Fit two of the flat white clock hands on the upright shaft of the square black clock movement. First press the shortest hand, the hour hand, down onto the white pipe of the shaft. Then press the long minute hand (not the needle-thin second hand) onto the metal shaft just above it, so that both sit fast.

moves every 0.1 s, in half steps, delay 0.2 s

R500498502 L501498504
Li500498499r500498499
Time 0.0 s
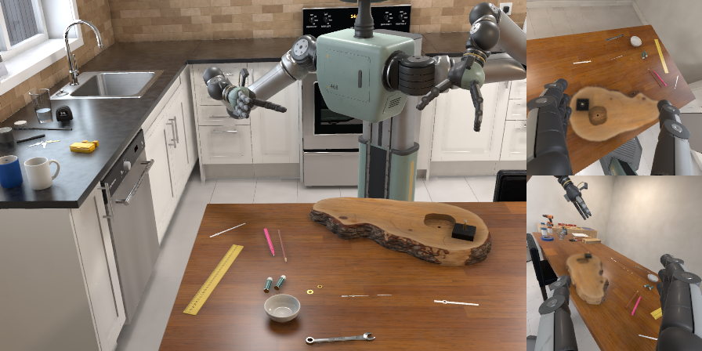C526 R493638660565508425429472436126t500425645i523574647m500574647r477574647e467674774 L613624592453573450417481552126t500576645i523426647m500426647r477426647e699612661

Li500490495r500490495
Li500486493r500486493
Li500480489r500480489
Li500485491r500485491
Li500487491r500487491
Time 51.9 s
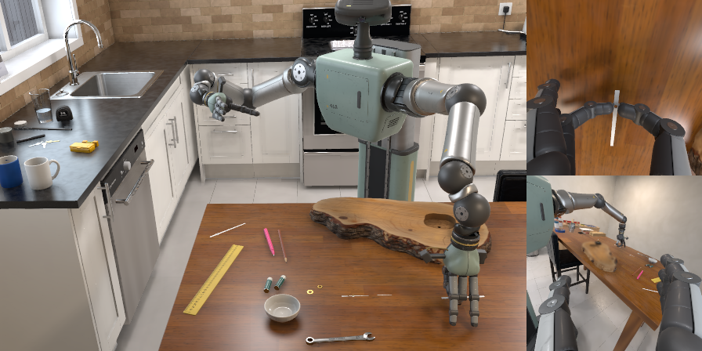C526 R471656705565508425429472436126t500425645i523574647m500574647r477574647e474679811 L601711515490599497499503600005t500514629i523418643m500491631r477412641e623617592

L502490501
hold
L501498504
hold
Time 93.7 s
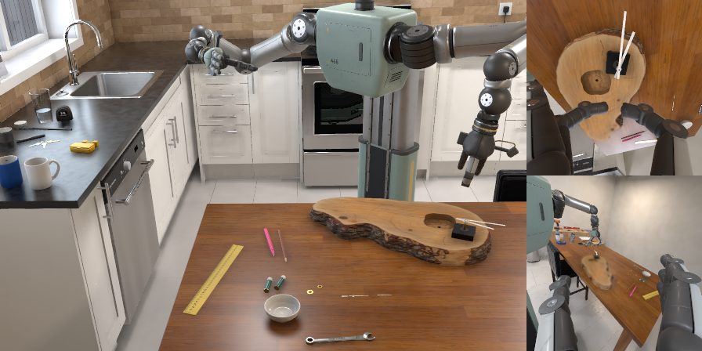C526 R471616705565508425429472436126t500425645i523574647m500574647r477574647e474639811 L624669582478597494462486409016t500518629i523400631m500484631r477398629e691585638

L501490504
hold
hold
L502500501
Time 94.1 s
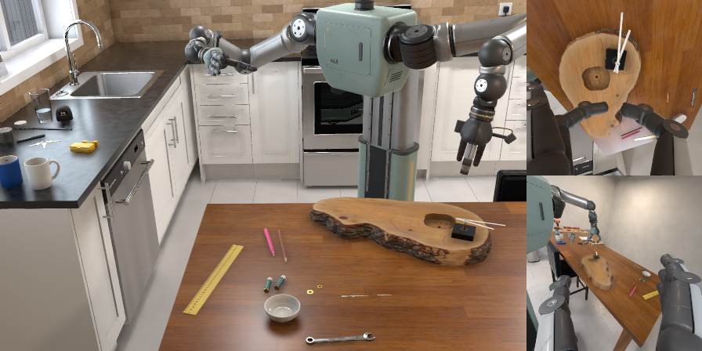C526 R471616705565508425429472436126t500425645i523574647m500574647r477574647e474639811 L624663584479597490461482410016t500518629i523400631m500484631r477398629e692581642

hold
hold
hold
hold
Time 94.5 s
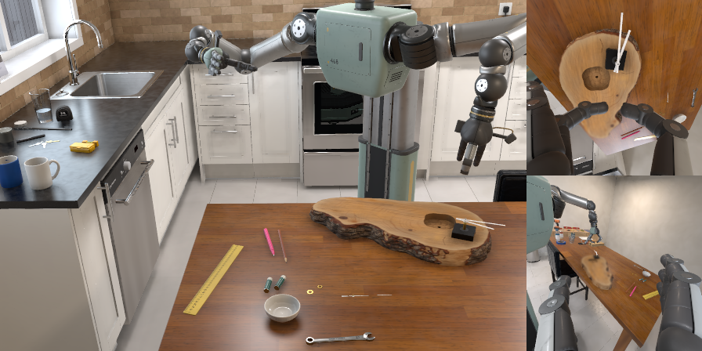C526 R471616705565508425429472436126t500425645i523574647m500574647r477574647e474639811 L624663584478597490461482410016t500518629i523400631m500484631r477398629e692581642

hold
hold
hold
hold
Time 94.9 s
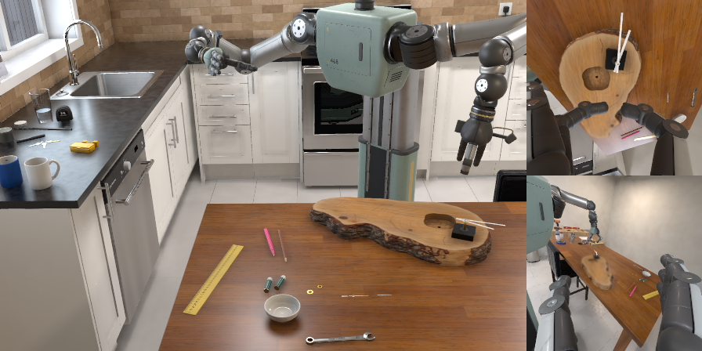C526 R471616705565508425429472436126t500425645i523574647m500574647r477574647e474639811 L624663584478597490461482409016t500518629i523400631m500484631r477398629e692581642

hold
hold
hold
hold
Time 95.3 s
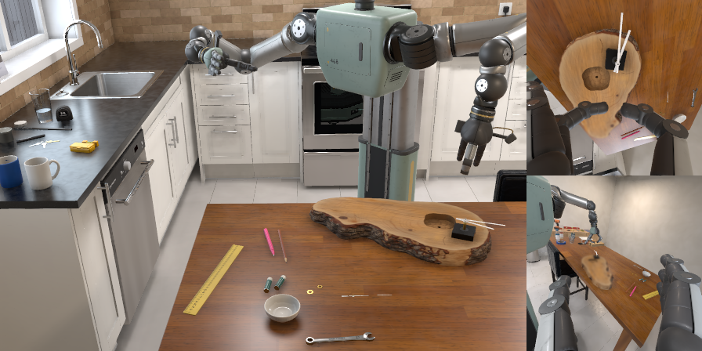C526 R471616705565508425429472436126t500425645i523574647m500574647r477574647e474639811 L624663584478597490461482409016t500518629i523400631m500484631r477398629e692581642

hold
hold
hold
